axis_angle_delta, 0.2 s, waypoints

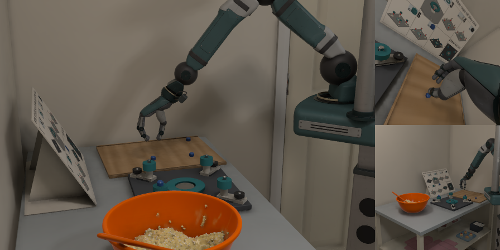R 574 302 105, -1 0 -100, 88 48 -1, 23, tips 15 28 124, 24 65 125, 7 65 126. Base. Camera -313 1590 606, 48 -83 -28, -86 -50 0

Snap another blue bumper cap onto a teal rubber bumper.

position: 1.5 -2.0 -2.8; rotation: 0.00 0.00 -1.00 2.0; gripper: 2.2; thumb: 0.0 0.0 0.0; index: 0.0 0.0 0.0; middle: 0.0 0.0 0.0
base: 0.0 0.0 0.0
